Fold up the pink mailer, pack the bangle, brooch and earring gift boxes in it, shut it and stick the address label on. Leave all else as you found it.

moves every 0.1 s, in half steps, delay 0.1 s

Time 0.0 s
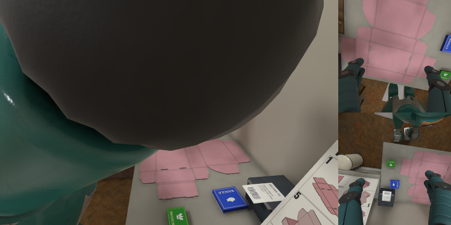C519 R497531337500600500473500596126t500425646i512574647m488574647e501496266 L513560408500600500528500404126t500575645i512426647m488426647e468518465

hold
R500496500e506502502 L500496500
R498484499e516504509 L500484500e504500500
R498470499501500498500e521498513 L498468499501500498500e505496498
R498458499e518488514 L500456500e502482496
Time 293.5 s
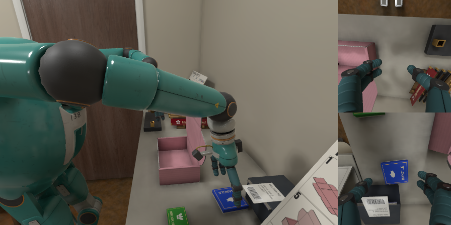C519 R540589347517599503488499599097t500443646i512557647m488557647e468506312 L489570443517598494492508599055t500537646i512465647m488464646e443503511

R508554502500492500500i500498500
R508548502500494500500t500510500i500491500m500492500 L500500500500500500500
R504532502t500499500i500498500m500499500
R502516500t500508500i500492500m500492500
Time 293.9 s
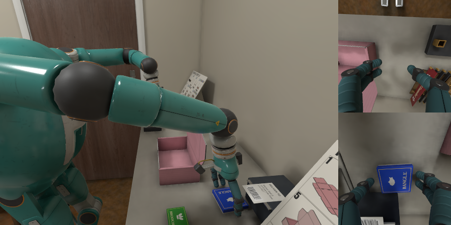C519 R541600347516599504482499598088t500448646i512552647m488553647e469514316 L489570443517598493492509599055t500537646i512465647m488464646e443504512

Rt500496499i500504500m500503499
hold
Ri500505501m500504500
Rt500504500i500496501m500495500
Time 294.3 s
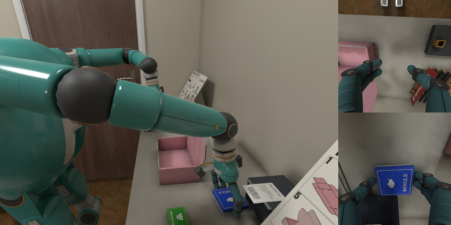C519 R542601347516599504482499598084t500449645i512549646m488550646e469515316 L489570443517598493492508599055t500537646i512465647m488464646e443504512

Rt500507500i500494500m500494500
Ri500495500m500495500
Ri500495500m500495500
Rt500501500i500494500m500495500
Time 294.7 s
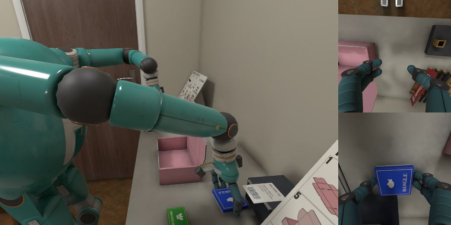C519 R542601348516599505482498598077t500453645i512548646m488547646e469515316 L489570443517598493492508599055t500537646i512465647m488464646e443504512

Rm500495500
Rt500502500m500499500
Rt500498500i500494501
hold
Ri500494501
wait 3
Rt500503500i500498500m500498500
Rt500508500i500494500m500494500
Rt500512500i500491500m500491500
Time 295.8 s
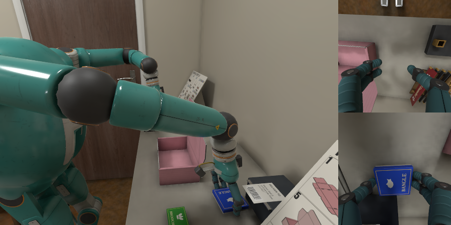C519 R542601348516599505482498598076t500452645i512546646m488544646e469515316 L489570443517598493492508599055t500537646i512465647m488464646e443504512

Rt500512500i500489500m500491500
Rt500511499i500489500m500488499
Rt500511499i500489500
Rm500487499
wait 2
R491486484
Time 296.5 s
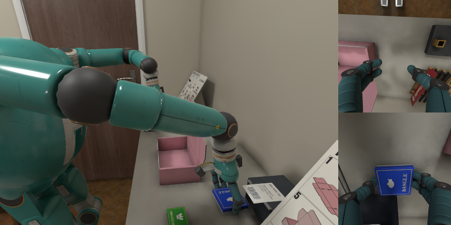C519 R542601348516599505482498598070t500457646i512544646m488543647e469515316 L489570443517598493492508599055t500537646i512465647m488464646e443504512

R481464469e490458457
R470438461e479438439
R452426460e467434428
R434430467e457436426
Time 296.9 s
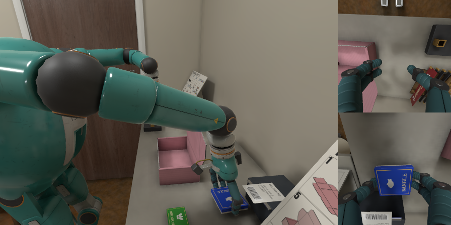C519 R538594342517599504482499598069t500456646i512543647m488542647e467508308 L489570443517598493492508599055t500537646i512465647m488464646e444504512

R417448480e453444430
R404466493e453454440
R403476511
R424482546500502500500
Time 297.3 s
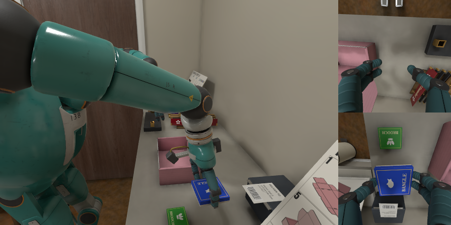C519 R521582337517598504482499598069t500456646i512543647m488542647e457495292 L489570443517598493492508599055t500537646i512465647m488464646e443504512

R448496578500504502500
R473498599500504502500
R487498603500504502500e545498564
R489500606500504502500
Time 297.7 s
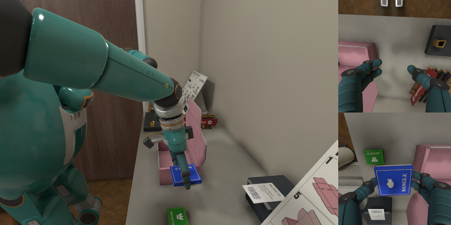C519 R508579352517598503484499599069t500456646i512543647m488542647e458492295 L489570443517598493492508599055t500537646i512465647m488464646e443504512

R489500606500506500500
R489498606
R489502604500504500500
R491520596500504500500e530514584
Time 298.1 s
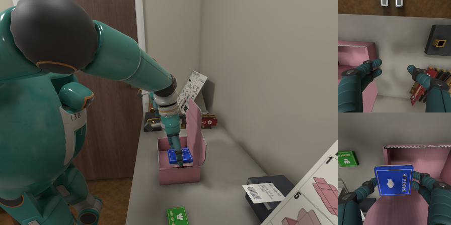C519 R506579375517599503487499599069t500456646i512543647m488542647e467493311 L489570443518598493492508599055t500537646i512465647m488464646e443504512

R496544582500504500500e524526579
R502572550
R505590518
R504582502
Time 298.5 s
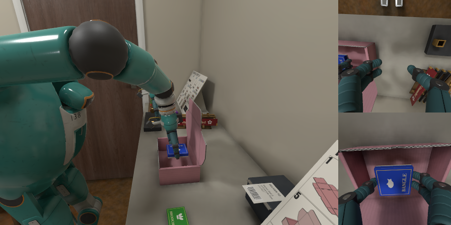C519 R505588392516599502490500600069t500456646i512543647m488542647e472499327 L489570443517598493492508599055t500537646i512465647m488464646e443504512

R502556498
R500526500
R500510498500500498500
hold
